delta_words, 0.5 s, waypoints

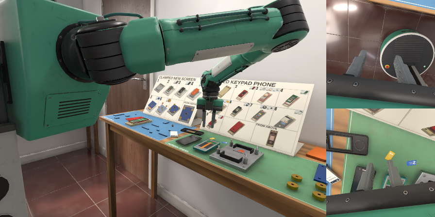R 214 242 805, 0 100 0, 95 0 -32, 27. L -369 218 966, 0 100 -1, 70 0 -72, 56. Base. Camera 305, 1 21 98, 100 -3 0

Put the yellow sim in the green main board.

R right 15 down 34 near 10 cw 39 L right 0 B500500500
